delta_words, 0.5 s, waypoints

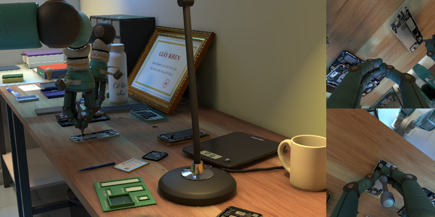R -230 334 1187, 0 100 0, -88 0 47, 3, tips 0 -9 145, 12 9 146, -12 13 145. L -232 335 1341, -20 95 -23, -33 -29 -90, 0, tips 0 6 145, 12 -4 146, -12 -3 146. Base. Camera 391, -1 25 97, 100 2 0

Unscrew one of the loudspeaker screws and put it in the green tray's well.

R up 3 tipaway 0 close 3t500520489i500489495m500478490 L right 0t500498499i500502499m500502500 B500500500
